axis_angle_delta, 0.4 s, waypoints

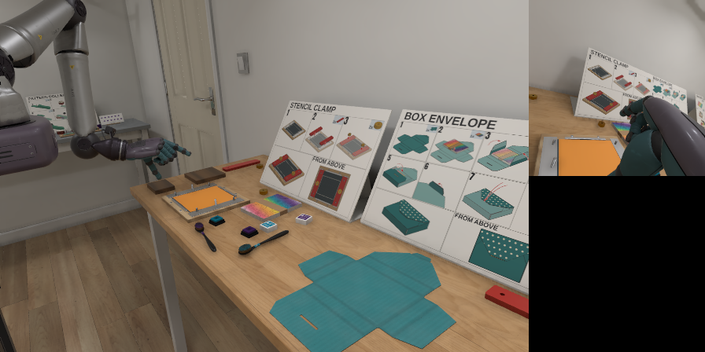R 445 128 132, 62 0 -78, 69 -48 55, 72, tips 15 -12 123, 15 106 124, 6 44 74, -10 40 67, -21 39 60. Base. Camera 108 -884 419, 52 79 -32, 82 -56 -8

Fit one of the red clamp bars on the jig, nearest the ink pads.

position: 1.4 -2.3 0.0; rotation: 0.24 0.74 0.62 3.7; gripper: 5.1; thumb: 0.0 1.6 0.2; index: 0.0 -1.6 0.2; middle: 0.0 0.0 0.0; ring: 0.0 0.0 0.0; little: 0.0 0.0 -0.1
base: 0.0 0.0 0.0
